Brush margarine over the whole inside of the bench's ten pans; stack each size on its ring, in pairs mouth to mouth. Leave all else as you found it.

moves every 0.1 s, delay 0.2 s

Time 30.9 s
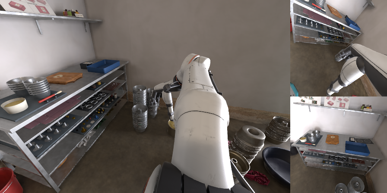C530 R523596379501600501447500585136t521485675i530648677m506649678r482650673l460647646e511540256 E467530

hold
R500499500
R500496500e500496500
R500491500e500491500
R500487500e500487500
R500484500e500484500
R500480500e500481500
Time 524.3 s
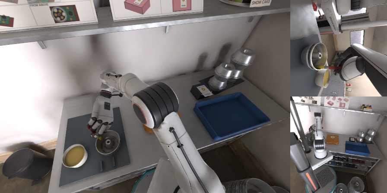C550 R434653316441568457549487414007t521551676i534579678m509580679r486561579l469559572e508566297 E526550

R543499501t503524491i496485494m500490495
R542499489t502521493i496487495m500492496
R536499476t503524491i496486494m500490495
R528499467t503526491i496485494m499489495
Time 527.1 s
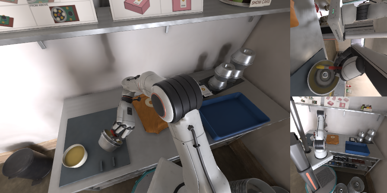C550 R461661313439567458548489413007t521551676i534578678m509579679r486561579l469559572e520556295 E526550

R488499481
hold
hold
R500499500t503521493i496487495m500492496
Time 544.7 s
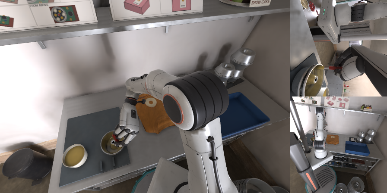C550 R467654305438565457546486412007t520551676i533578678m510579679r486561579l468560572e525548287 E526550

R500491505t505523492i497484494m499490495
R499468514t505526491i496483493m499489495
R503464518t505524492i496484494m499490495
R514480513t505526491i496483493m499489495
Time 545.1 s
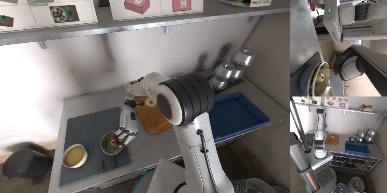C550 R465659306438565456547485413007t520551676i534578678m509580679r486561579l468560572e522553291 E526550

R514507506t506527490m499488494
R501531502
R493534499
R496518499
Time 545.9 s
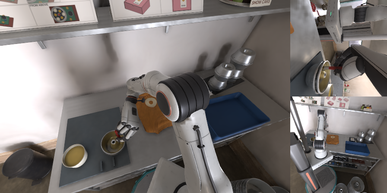C550 R466657313438565456546485413007t520551676i534578678m509579679r486561579l468560572e523556295 E526550

R508507513t505525491i496484493m499490495
R500531502t506528490i496482493m499489494
R495535495
R497519496
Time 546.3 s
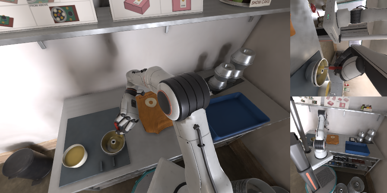C550 R466654320438565456546486413007t520551676i533578678m509580679r486561579l468560572e523556296 E526550

R495491500t506527490
R487467503
R485465509t505521493i498485494m499492496
R494482517
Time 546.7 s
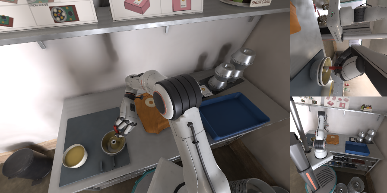C550 R463657319438565456546485413007t520551676i533579678m509580679r486561579l468560572e521560298 E526550

R500507515t505523492i497484493m499490495
R499531501t505526491i496483493m500489495
R497535492t506528490m500488494
R499519494m499489494
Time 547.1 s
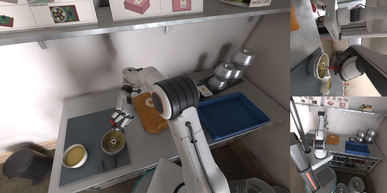C550 R460654325438566456547485413007t520551676i534578678m509579679r486561579l468560572e520561299 E526550

R496492498i495482493
R487467496
R482464500
R485480510t505525491i496483493m500490495
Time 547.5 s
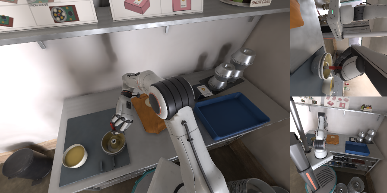C550 R458659323438565456546485413007t521551676i534578678m509579679r486561579l468560572e518563301 E526550

R492508511t505527490i496482492m500489494
R498532500
R501535492
R502518494m499489495
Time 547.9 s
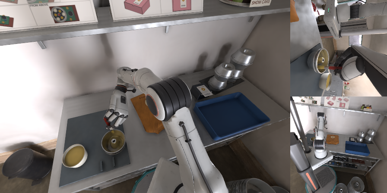C550 R452654326439566456547485413007t521551676i533579678m509579679r486561579l468560572e516564300 E526550

hold
R501499500
Rt505525491i497483493m499491495
Rt504521493i497485494m499493496
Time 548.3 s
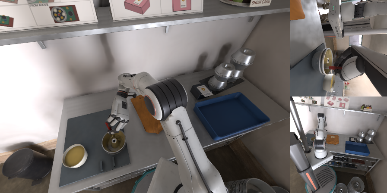C550 R452661324438565456546485413007t521551676i533579678m509579679r486561579l468560572e515567302 E526550

Rt504523492i497484494m499492496
Rt505526490i496483493m500490495
Rt505528490i496482493
R502499499t504525491i496483493m500491495
Rt503519494i497485495m499494497
hold
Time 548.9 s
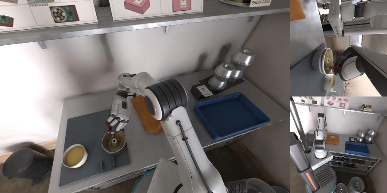C550 R452661324438565456546485413007t521551676i533579678m510579679r486561579l468560572e515567302 E526550

hold
R494478491i497486494m500493497
R486461486
R481469493t504523492i497485493m500492496
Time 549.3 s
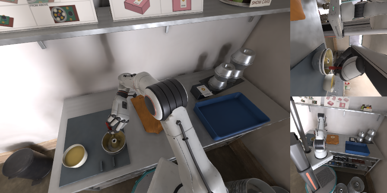C550 R452660324438565456546485413007t521550677i533579679m509579679r486561579l468560572e515566302 E526550

R482493504t504526491i497484493m499491495
R492520503t504528490i497482493m499490495
R503536495
R505528493
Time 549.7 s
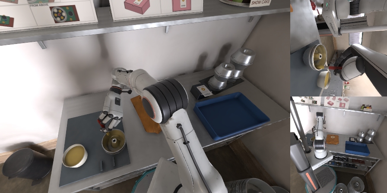C550 R445652323439566457546486413007t521550677i534578678m509579679r486561579l468560572e514563299 E526550

R502505496
R499478489
R496462482
R487471485
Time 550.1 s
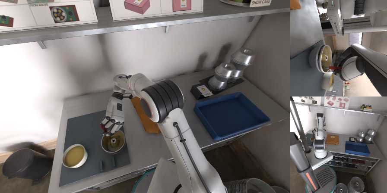C550 R446660320438565456546485413007t521550677i535578678m510579679r486561579l468560572e513567301 E526550

R482493494
R491520498
R505536497
R508527497
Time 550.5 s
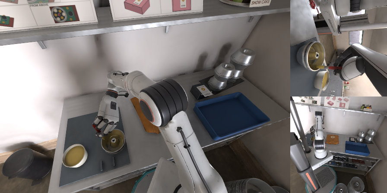C550 R441651316438566457546486412007t521550677i535578678m510579679r486561579l468560572e512561296 E526550

R505506497
R505478490
R506463481t504525491i495484493m499491496
R497470480t504521493i495486494m499493497
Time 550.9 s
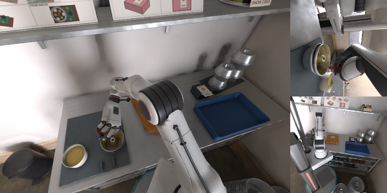C550 R443660315438565456546485413007t521550677i535578678m510579679r486561579l468560572e511565298 E526550

R487492485t504524492i495484494m499492496
R493520493t505527490i496483493m499490495
R505536499t505525491i497483493m499491495
R509527501t505521493i498485494m500493496
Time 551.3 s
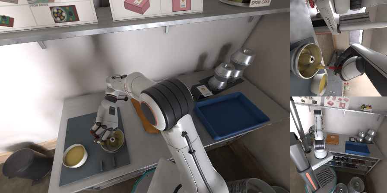C550 R440652308438566457546486412007t520551677i533579678m509579679r486561579l468560572e513557291 E526550

R505506499t505524492i497484494m500492496
R509479493t505527490i496483493m500490495
R514463487t504520493i496486494m499494497
R508470482t504521493i496485494m499493497
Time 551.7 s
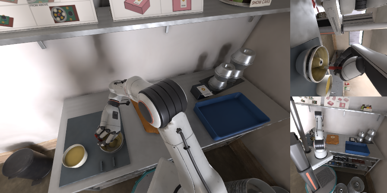C550 R443660308438565456546485413007t521550677i534578678m509579679r486561579l468560572e512561294 E526550

R497493481t504524492i496484494m499492496
R497519490t505527490i497483493m499490495
R505535502t505525491m500491495
R507527505t506526491m500490495
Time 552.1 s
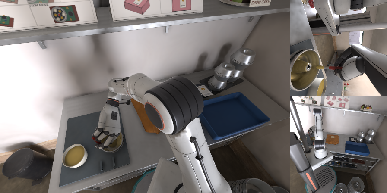C550 R444652301438566457546486412007t520551676i533579678m509580679r486561579l468560572e515553287 E526550

R505506501t506528490i496483493m499489495
R511479498
R518462495t505525491i496484493m499490495
R516471487t505521493i496486494m500492496
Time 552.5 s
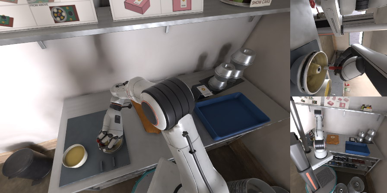C550 R447660302438565456546485413007t520551676i534578678m509580679r486561579l468560572e514557291 E526550

R508493481t506524492i496484494m500491496
R502519491t506527490i496483493m499490495
R502535504t506525491i497484493
R503528506t506526491i496483493
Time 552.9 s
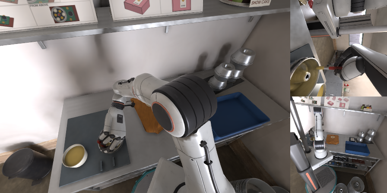C550 R451651298438566457546486412007t520550677i533578678m510580679r486561579l468560572e519549284 E526550

R504506502t506528490m499489495
R511479504m499489494
R518462506t506525491i496484493m499490495
R519471497t506521493i497486494m500492496
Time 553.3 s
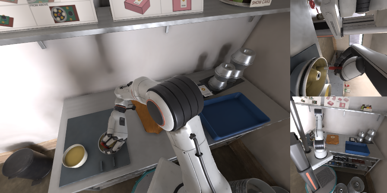C550 R453660299438565456546485413007t520551676i533578678m509580679r486561579l468560572e517553289 E526550

R515493487t506524492i497484494m500491496
R507519493t507526490i497483493m499489494
R500532505t506525491i497484494m499490495
R496505511t506527490i496483493
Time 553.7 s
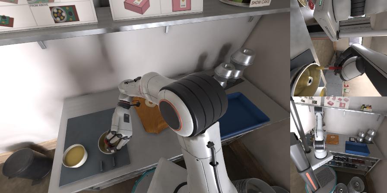C550 R459652298438566457546486412007t520551676i534578678m510580679r486561579l468560572e522547284 E526550

R497470510t507528490m499489495
R500468505
R500487501
R499499500499499500500
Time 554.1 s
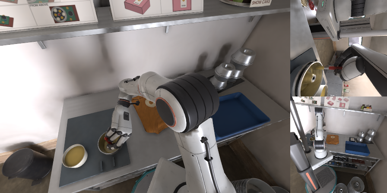C550 R458650302438565457546486413007t520551676i534578678m509580679r486561579l468560572e521550286 E526550

hold
hold
R499519502499502500500
R497535506498503499500
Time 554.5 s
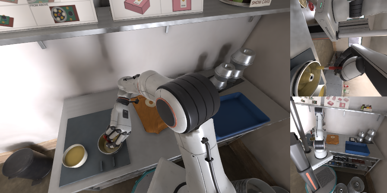C550 R458649303439565455547485413007t520551676i534578678m509580679r486561579l468560572e521549286 E526550

R496525510
R496502513
R497486510
R498482506t506521493i497485494m500492496
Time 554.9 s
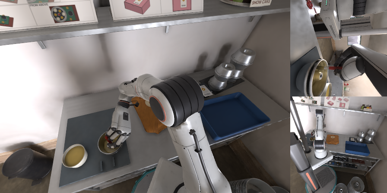C550 R456659306438565455545482412007t520551676i534578678m509580679r486561579l468560572e518555292 E526550

R507489504t506520493i497486494m500493496
R516501506t506521493m500492496
R514510514t505520493m499493496
R504512520
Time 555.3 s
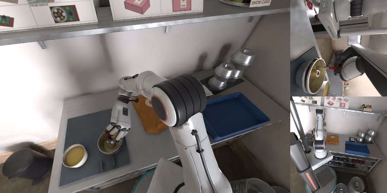C550 R457654309439565456545483412007t521550676i534578678m510580679r486561579l468560572e519554292 E526550

R492509516t506523492i496485494m499491495
R485501507t506525491i496484493m499490495
R487491499t506528490i496482493m499489495
R493483497t506525491i497484493m499490495
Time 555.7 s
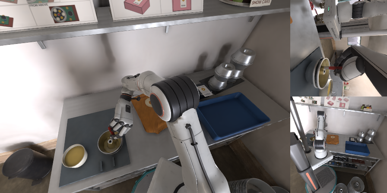C550 R458658316438565455545483412007t520550676i534578678m509580679r486561579l468560572e519559297 E526550

R495489506t506522493i497485494m500492496
R493501515t506520494i497486495m500493497
R486510512t506523492i496485494m500492496
R480512502t506525491i496483493m499490495
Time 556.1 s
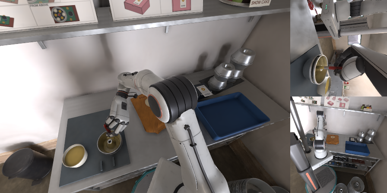C550 R453654318439566456545483412007t521550676i534578678m509579679r486561579l468560572e518559297 E526550

R484508490t506528490i496482493m499489495
R492501484
R501490485
R503483491
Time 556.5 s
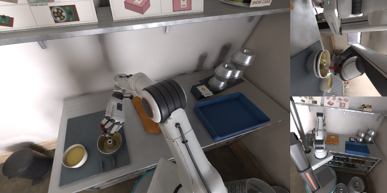C550 R447658318439565455545482412007t521551676i534578678m509579679r486561579l468560572e514565299 E526550

R495489494
R485501492
R487510484t506525491i496484493m499490495
R497512478t505520493i496486494m499493496
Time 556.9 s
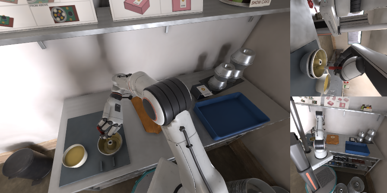C550 R445654314438565456545483412007t521551676i534578678m509579679r486561579l468560572e514560296 E526550

R510507482t505523493i496485494m499492496
R517500491t506525491i496483493m499490495
R515490499t506528490i497482493m499489495
R508482502t506525491i497484493m500490495
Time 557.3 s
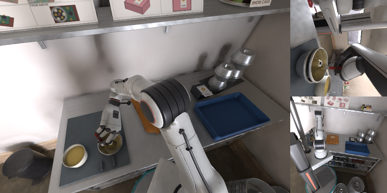C550 R445658307438565456545483412007t520551677i533579678m509579679r486561579l468560572e513559294 E526550

R499477498t506526491i496483493
R494478493t506528490i495482493m499489495
R495486493t506525491i496484493m499491495
Rt506526491i497483493m499490495
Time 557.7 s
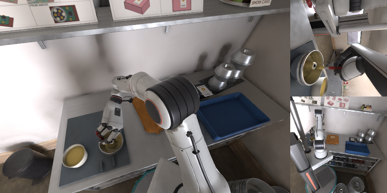C550 R447650307438565456544483412007t521551677i533578678m510579679r486561579l468560572e516555291 E526550

R501499499t506525491
Rt505520494i497486495m499493497
R501497499
R500485498500500499500m499493496
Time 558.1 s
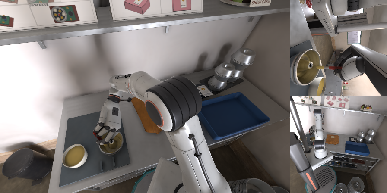C550 R446648306438565456545483412007t521551676i534578678m509579679r486561579l468560572e516554289 E526550

R499473493499499497500m500492496
R494480477499496489500t505521493i497485494
R489495462499494481500t506524491i497484493m500490495
R488510456500493475500t506526490i496482492m499489494
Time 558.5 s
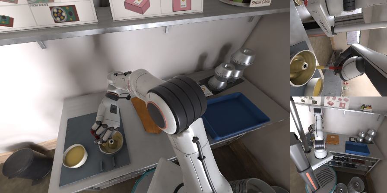C550 R445642305440566456545482412007t521551677i533579678m509580679r486561579l468560572e517552287 E526550

R492520460501492472500t506528489
R496529470504492471500i496482493
R499534481507493472500t506524491i497483493m499490495
R502534488509494473500t505520493i497485494m499492496
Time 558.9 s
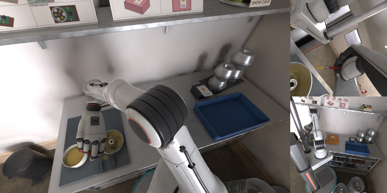C550 R442648287477584452543464417007t521551676i533579678m509579679r486561579l468560572e507554282 E526550

R503531491511495474500t505523492i496484493m499491495
R503526493514494475500t505526491i496483493m499490495
R503523493516494476500t506528490i497482493m499489495
R502522494518493477500i497482493
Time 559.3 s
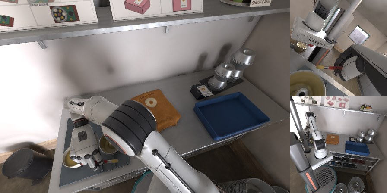C550 R445663282518592465535460415007t521551676i533579678m509579679r486561579l468560572e493565280 E526550

R502522497519492478500
R502522500518493482500m500489494
R502521502516493486500
R501516503513494490500
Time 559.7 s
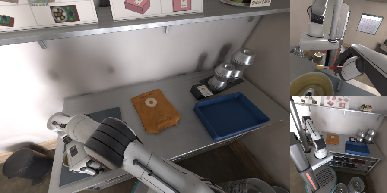C550 R447671282549586489532470410007t521551676i534578678m509579679r486561579l468560572e480576276 E526550

R501512502509495493500
R501506502505498497500
R501501501t505525491i496483493m499491495
Rt505521493i496485494m499493496
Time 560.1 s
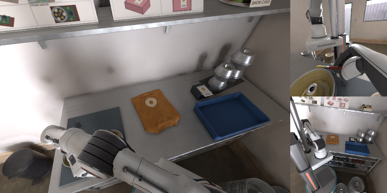C550 R448679284564576509536481408007t521551676i534578678m510579679r486561579l468560572e474586272 E526550

Rt504519494i496486495
hold
hold
hold
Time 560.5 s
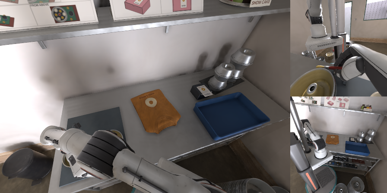C550 R448679285565575511536483408007t521551676i534579678m510580679r486561579l468560572e473587272 E526550

hold
R502500500
hold
R502499501
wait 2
R501507500
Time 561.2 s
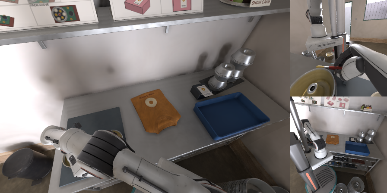C550 R449679285565576511536483408007t521550676i533579678m509580679r486561579l468560572e473586272 E526550

R501515500
R502516500
R501512499t505521493m499492496
R501509500t505524492i497484494m499491496
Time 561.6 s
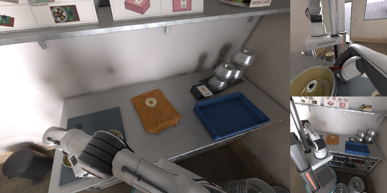C550 R449683285565575511536482408007t521550676i533578678m509580679r486561579l468560572e473589272 E526550

R501508500t505520494i497486495m499493497
R501505500
Ri497486494
Rt505521493i497485494m500492496
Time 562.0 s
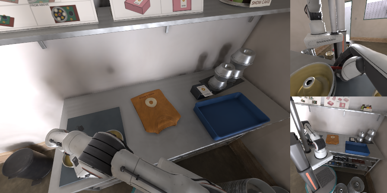C550 R449688285565575511536482408007t521550677i534578678m509580679r486561579l468560572e472592273 E526550

Rt505524491i497484493m500491495
Rt504519494i497488495m500493496
Rt501507499i499496499m499498499
Rt500499500i500501500m499501500
